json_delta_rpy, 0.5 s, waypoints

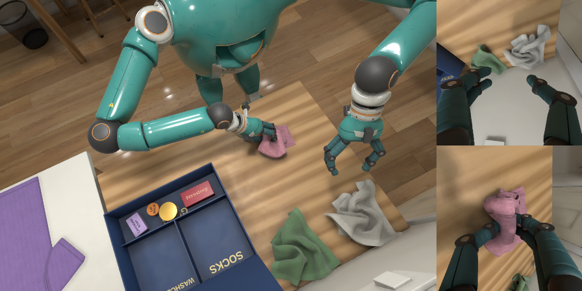R 411 -9 39, 16 60 -78, 22 75 62, 12, tips 0 -20 146, 12 10 148, -12 9 148. L 619 99 202, 48 -17 -86, 34 94 0, 60, tips 0 39 146, 12 -38 147, -12 -38 147. Base. Camera 719 -216 852, -39 5 -92, 34 94 -9

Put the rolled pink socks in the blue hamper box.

{"right": {"position": {"x": 0.3, "y": 0.6, "z": 29.7}, "rotation": {"roll": -18.0, "pitch": 4.6, "yaw": 1.1}, "grip": 0.00, "thumb": {"thumb_x": 0.0, "thumb_y": 10.5, "thumb_z": -3.6}, "index": {"index_x": 0.0, "index_y": -9.5, "index_z": -3.8}, "middle": {"middle_x": 0.0, "middle_y": -8.8, "middle_z": -3.6}}, "left": {"grip": 0.48, "thumb": {"thumb_x": 0.0, "thumb_y": 0.2, "thumb_z": 0.0}, "index": {"index_x": 0.0, "index_y": -0.2, "index_z": 0.3}, "middle": {"middle_x": 0.0, "middle_y": -0.5, "middle_z": 0.0}}}
